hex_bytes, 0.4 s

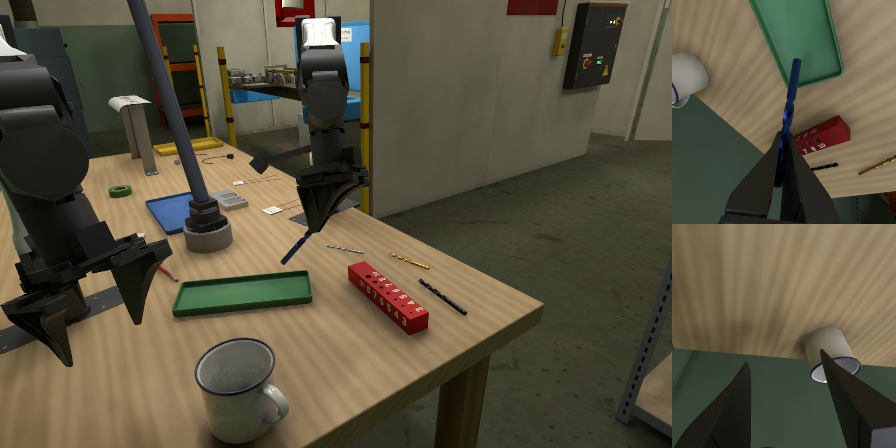R -262 285 359, 32 93 -20, 52 0 85, 75. L -44 281 620, 9 91 -40, 47 32 82, 9. Camera 1230, -1 41 91, 100 3 0

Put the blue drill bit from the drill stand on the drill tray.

80080080080080080000095677687F7A1A645ABFFF
